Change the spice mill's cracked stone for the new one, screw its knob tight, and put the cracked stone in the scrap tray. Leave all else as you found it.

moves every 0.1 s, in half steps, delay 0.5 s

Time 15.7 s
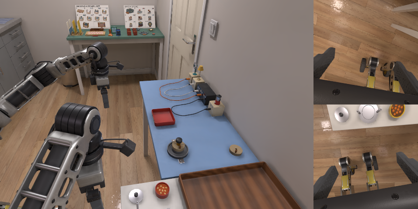C536 R466613312500600500532500405110e446591251 L446621421500600500532500405110e383598434

hold
B501500502
B502500509
B504500518
B506500527
B508500536
R501500502 L498500501 B510501544
R499500503 B512501552
L499500503 B514501558
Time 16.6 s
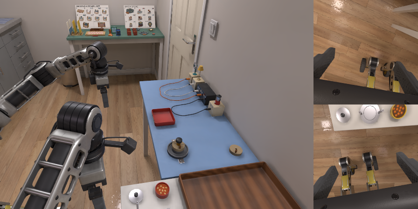C536 R467613314500600500533500406110e447591252 L445621423500600500534500406110e382598434

B515500564
L498500501 B516501570
B517501575
R499500503 B518501578
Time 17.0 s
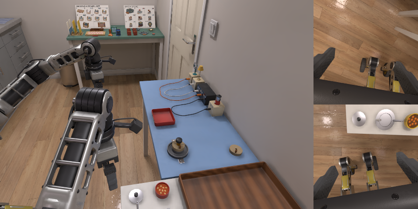C536 R470613329500600500544500410110e456591264 L436621435500600500544500410110e373598438

B518501580
B519502581
B519502582
B519502582
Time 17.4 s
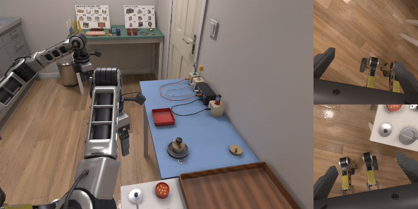C536 R471613355500600500561500421110e470591287 L416621452500600500561500421110e355598442

B518501581
B518501578
B517501574
B516501570
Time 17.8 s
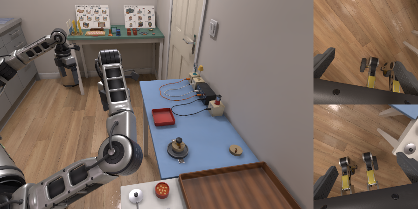C536 R465613387500600500578500438110e481591320 L389621467500600500578500438110e332598443

B514501565
B513501558
B512501551
R502500499 L503500501 B510500544
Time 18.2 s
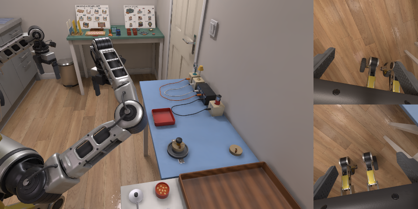C536 R452613415500600500591500458110e484591355 L359621475500600500591500458110e309598438

B508500536
B506500527
B505500518
R502500499 B503500509
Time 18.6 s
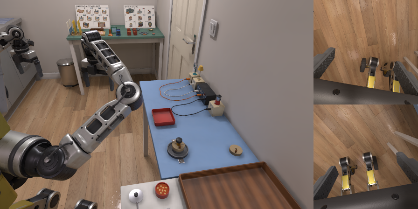C536 R438613435500600500597500476110e480591383 L335621477500600500597500476110e292598430

L503500501 B503500500
B507500490
B515500480
B524499469
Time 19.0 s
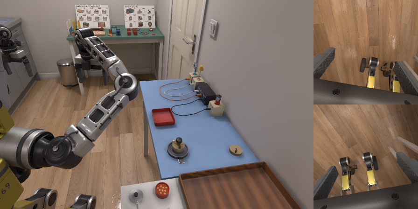C536 R429613444500600500599500486110e475591398 L323621475500600500599500486110e284598424

R503502501 L501502502 B533499460
B539498451
L503502501 B545498443
L503500501 B550497436
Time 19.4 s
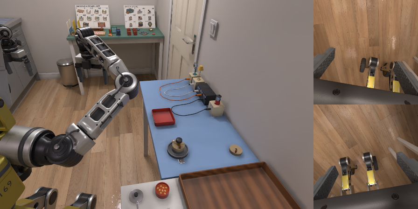C536 R430613446500600500599500485110e475591400 L325621478500600500599500485110e284598426

B555497430
R502500499 B558496426
B561496422
L502500499 B562495420
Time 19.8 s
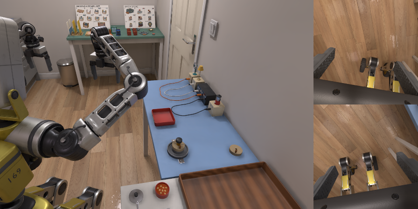C536 R446613452500600500596500472110e484591401 L345621498500600500596500472110e296598448

B563495420
B562495421
B561496422
B558496425
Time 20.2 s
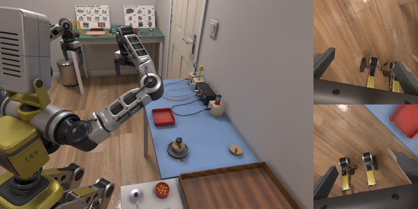C536 R473613457500600500588500452110e499591399 L384621524500600500588500453110e325598485

B554496430
R500500500 B550497436
B545498443
B538498451
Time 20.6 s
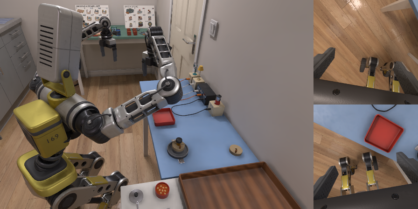C536 R504613456500600500574500433110e515591394 L434621542500600500574500433110e367598518

L498498501 B531499460
L497498499 B524499469
R498498501 B516500479
L498500501 B508500490
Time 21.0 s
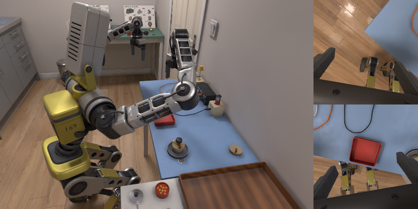C536 R530613450500600500559500419110e528591386 L479621548500600500559500419110e410598539

R497498502 L496498500
hold
hold
hold
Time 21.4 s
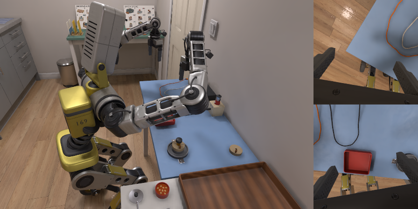C536 R543613444500600500549500413110e535591380 L504621547500600500549500413110e437598547

R498502501500504500497 L498500501
R491506508500522500500e492484498 L490506499500492500500
R483512518500546500494e482466497 L480512498500484500495e475500508
R475516527500572500500e475454501 L467518497500476500500e459496513
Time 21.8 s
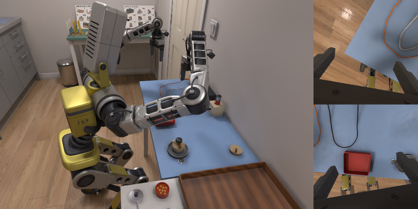C536 R544613444500600500548500413110e536591380 L505621547500600500549500413110e440598548

R469522533500592500494e480462510 L458520497500470500496e447496514
R465526538500602500500e485474518 L454524498500466500500e445498513
R465526538500604500494e488480522 L454526498500466500497e444500511
R464524536502604499500e486480523 L453526496498466501500e448508511
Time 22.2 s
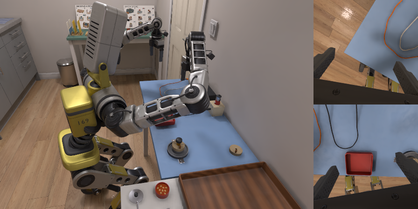C536 R543614445500600500538500408101e535589380 L504622547500600500552500415110e439598548

R464526536502604499494e484478524 L453524496498464501497e451514511
R465526538501604502500e482476528 L453524496500464500500
R465526538501604502494e479476531 L454526498500466500496
R464526536500604500500e478476532 L454526498500466500500
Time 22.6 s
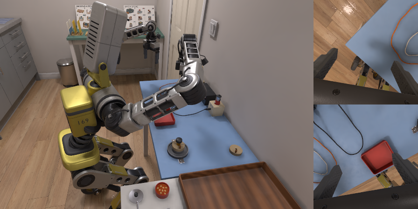C536 R536619452500600499471499404089e531582382 L495627547500600501570500429098e429598551

R464524536500604500494e474474535 L457524496500468500500
R464524536500604500500e471474537 L466518498500476500500
R465526538500604500494e467474539 L476512499498484501500
R465526538502604499500e464476541 L488506500498490501500
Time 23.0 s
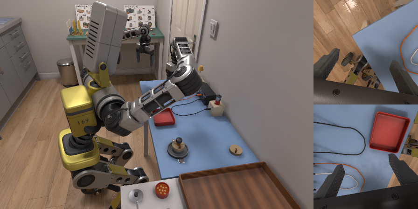C536 R528625460500600500412500452077e527577388 L485632546500600501586500449091e418600553

R464526536502604499494e461476540 L497502499500496500503
R464526536500602500500e456478543 L500500500500500500500
R465526538500602500494e454480547 L500498500500502500496
R465524538500602500500e451484546
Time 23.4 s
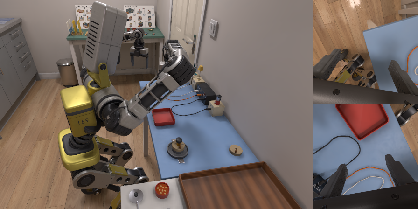C536 R520630468500600499404500527065e522571395 L477637545500600501595500468091e409604554

R465522535501598502497e452486544
R473520528500580500500
R481514519500556500500
R492506510502528499500
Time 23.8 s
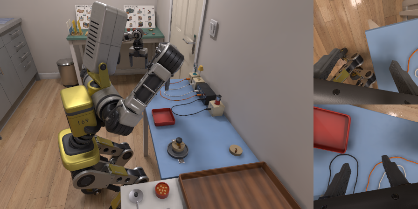C536 R513636476500600500449500586053e513566405 L476638545500600500596500471094e408605554

hold
R500500500500500500500
hold
hold
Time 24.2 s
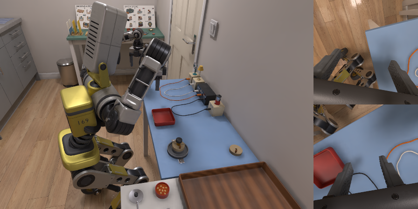C536 R506641483500600499512500599050e503563414 L476637545500600500596500471090e408605554

B500500496
B501500488
B502500478
L502500499 B503500468
L502500499 B504500460
R501500497 L502500499 B506500452
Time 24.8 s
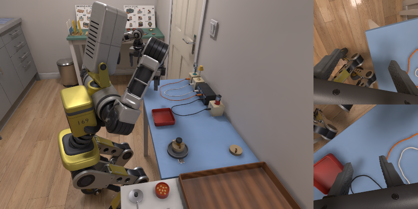C536 R506641484500600500520500598050e501563416 L476637545500600500596500471090e408605554

B507500445
L502500499 B507499439
L502500499 B507499433
B507499428
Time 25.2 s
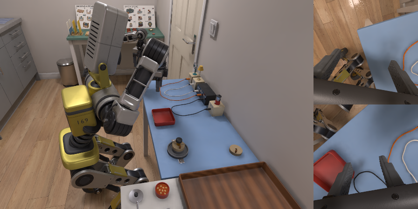C536 R510641480500600500526500597050e501563412 L483637543500600500594500465090e416605556

B508500423
B509500420
B509499419
B509499418
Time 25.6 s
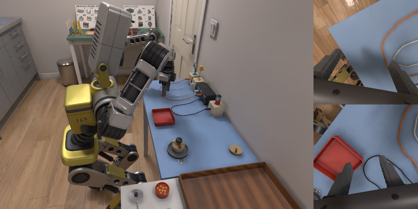C536 R519641467500600500541500591050e500563402 L504637534500600500587500450090e440605558

B509499418
B509499419
B508499422
B508500425
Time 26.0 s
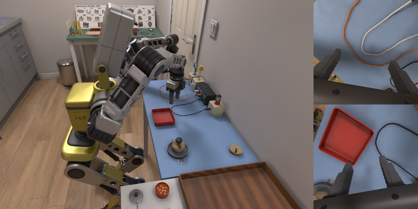C536 R529641447500600500560500580050e496563388 L529637516500600500573500432090e472605554

B507500429
B507500434
B506499440
B506500447
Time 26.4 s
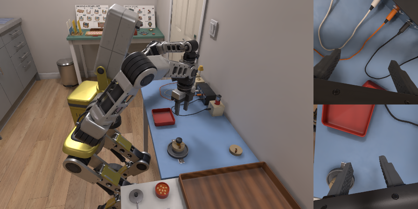C536 R535641424500600500578500563050e488563374 L552638490500600500554500416090e505605541

B505500455
B504500463
B503500471
L499500503 B502500480
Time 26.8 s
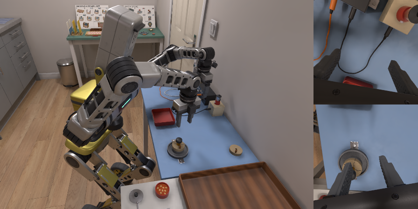C536 R535641403500600500590500544050e478563365 L565637464500600500535500406090e531605524

R501500502 B501500490
hold
R501500502
hold
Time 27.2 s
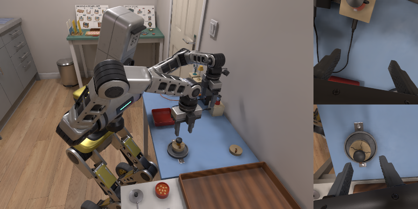C536 R532641390500600500595500531050e471563360 L571637446500600500522500402090e545605509

hold
hold
R498502501500508500500
R498504504500516500503e502502499
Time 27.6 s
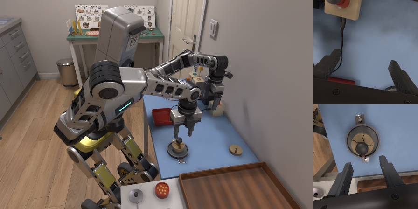C536 R531641386500600500596500528050e468563359 L572637441500600500518500402090e549605506

R498508504500526500500
R496510505500532500494e501500502
R495510508500534500500e500498504
R495510508500536500500e502500503
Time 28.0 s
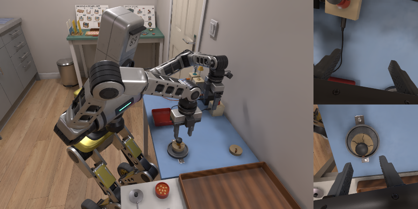C536 R531641386500600500596500527050e469563359 L572637441500600500518500402090e549605506

R496512505500536500500e500500504
R496512505500536500497e502500503
R496512505500536500500e501500506
R497512507501536502500e502500503
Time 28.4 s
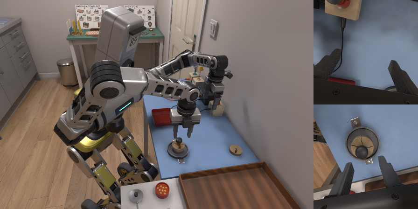C536 R530643387500600500600500507047e469563359 L572637441500600500518500402090e549605506

R496514505500536500500e502500508
R498518504500536500497e501498513
R498520501500534500500e502498518
R500520500500532500500
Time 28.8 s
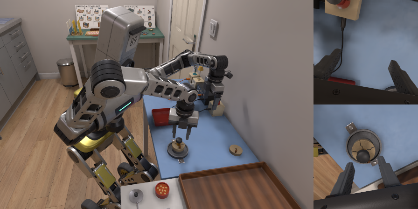C536 R530645389500600499598500480044e469563360 L572637441500600500518500402090e549605506

R500516500500526500500
R500512500500518500500
R500506500500510500500
R500502500500502500503
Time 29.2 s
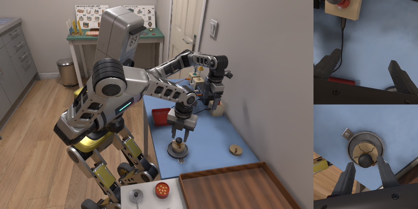C536 R529649390500600500589500454041e470563362 L572637441500600500518500402090e549605506

hold
R500500500500500500496
hold
hold
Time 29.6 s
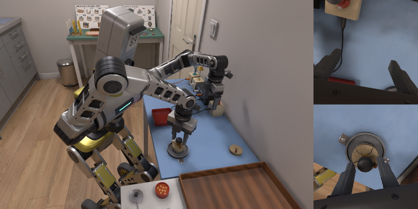C536 R529652390500600500580500440041e470563365 L572637441500600500518500402090e549605506

R500500500500500500481
hold
hold
hold
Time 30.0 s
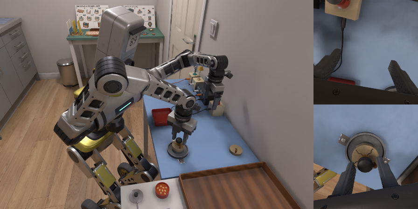C536 R529652390500600500579500439040e470563365 L572637441500600500518500402090e549605506

R502500499502474499493
R502500499502430499504
R500500500500398500500
R500500500500388500500
R500500500500388500500
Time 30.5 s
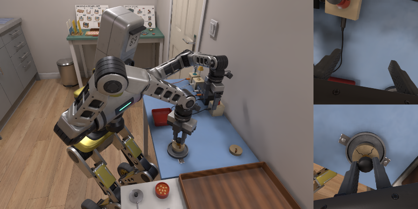C536 R529652390500600500579500439026e470563365 L572637441500600500518500402090e549605506

R500500500500388500500
R500500500502388499500
R500500500502388499500
R499500498500388500500
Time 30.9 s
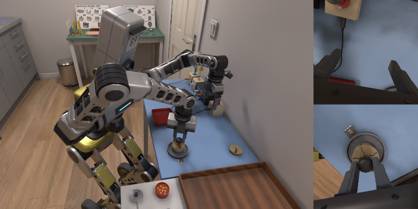C536 R529652390500600500599500489026e472565360 L572637441500600500518500402090e549605506

R499500498500388500500
R499500498500388500500e509528473
R499500498500388500500
R499500498500388500500
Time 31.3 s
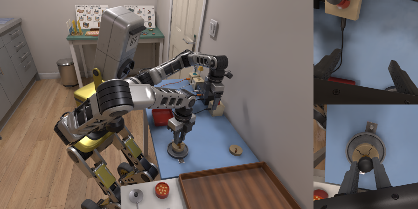C536 R529652390500600500575500567026e475571350 L572638441500600500518500402090e549605506

R499500498500388500500
R499500498500388500500e507526481
R498500497500388500500
R498500497500388500500
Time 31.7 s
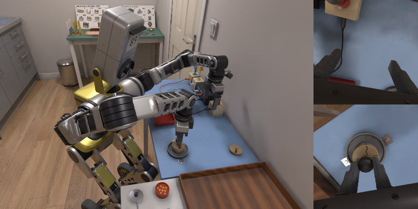C536 R529652390500600500501500600026e478578343 L572638441500600500518500402090e549605506

R500500496500388500500
R500500496500388500500
R500500496500388500500e505522490
R500500496500388500500
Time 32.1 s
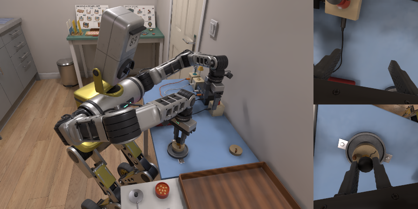C536 R529652390500600500426500567026e480584339 L572637441500600500518500402090e549605506

R500500496500388500500
R501500497500388500500
R501500497499388498500
R501500497499388498500e505516497
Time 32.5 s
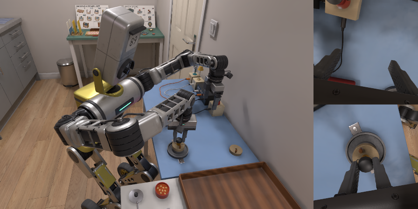C536 R529652390500600500400500490026e482591335 L572637441500600500518500402090e549605506

R501500497500388500500
R501500497500414500500
R501500497499458498500
hold
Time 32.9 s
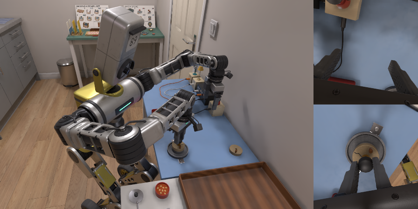C536 R529652390500600501441500420026e483596334 L572637441500600500518500402090e549605506

hold
R500500500500500500500
hold
hold
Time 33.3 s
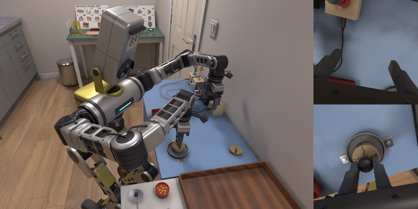C536 R529652390500600500506500400026e485600333 L572637441500600500518500402090e549605506

hold
R500500500500502500514
R500500500500500500512
R500500500500500500500
hold
R500500500500504500500
R500500500500538500500
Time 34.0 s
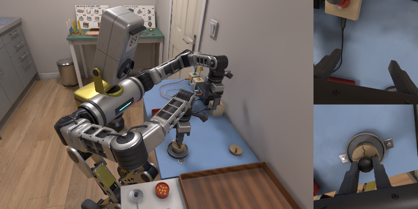C536 R529652390500600500508500400026e485600333 L572637441500600500518500402090e549605506

R502500499500582500500
R502500499500606500500
R500500500500612500500
R500500500500612500500e491474505
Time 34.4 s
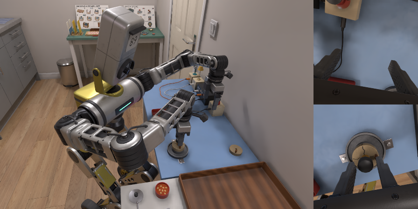C536 R529652390500600500507500400038e485600333 L572637441500600500518500402090e549605506

R500498500500612500500
R500500500500612500500
R498500501500612500500
R498500501500612500500e491472508
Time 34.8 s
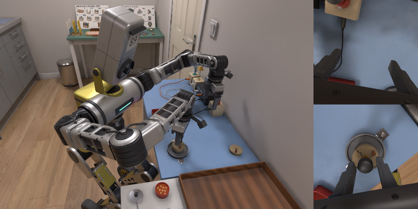C536 R529652390500600500449500414038e484598333 L572637441500600500518500402090e549605506

R500500500500614500500
R500500500500614500500
R500500500502612499500
R500498500502612499500e488468515
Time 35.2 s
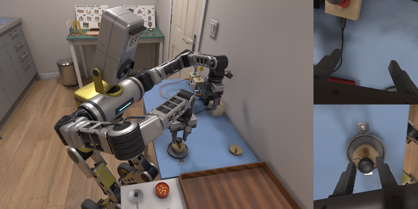C536 R529652390500600500402500480038e483593335 L572637441500600500518500402090e549605506

R500500500500612500500
R500500500500612500500
R500500500500612500500
R500498500501612502500e490468525
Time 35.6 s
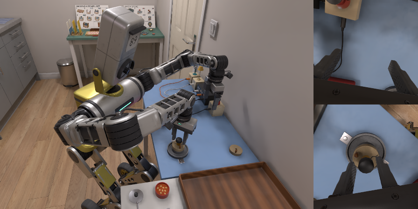C536 R529652390500600500420500560038e481588337 L572637441500600500518500402090e549605506

R500500500501612502500
R500500500500612500500
R500500500500612500500
R500500500500612500500
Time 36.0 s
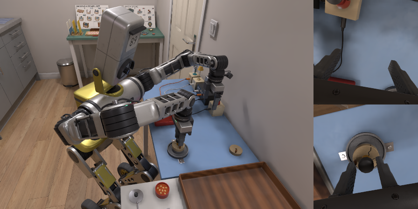C536 R529652390500600500491500600038e479581340 L572638441500600500518500402090e549605506

R500500500498612501500
R500500500498612501500e486468546
R500500500500610500500
R500498500500574500500
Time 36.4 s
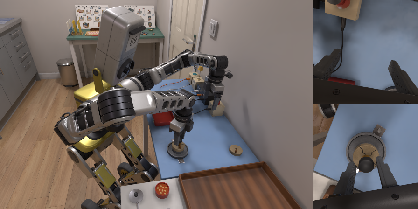C536 R529652390500600500568500574038e476574345 L572637441500600500518500402090e549605506

R500498500500530500500
hold
R500502500500500500484
hold
